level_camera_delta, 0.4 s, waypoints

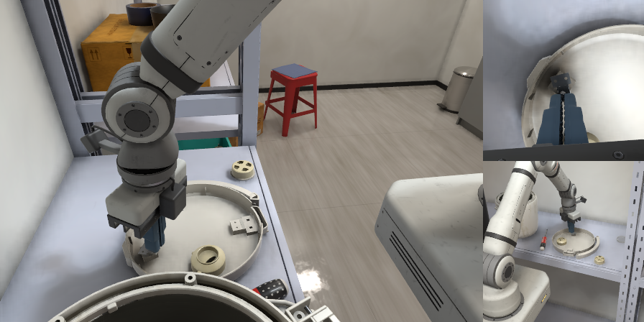R -125 368 326, -9 100 3, 37 0 93, 2. Camera 408, 0 57 82, 100 -1 0

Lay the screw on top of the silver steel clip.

R499508502500500499503
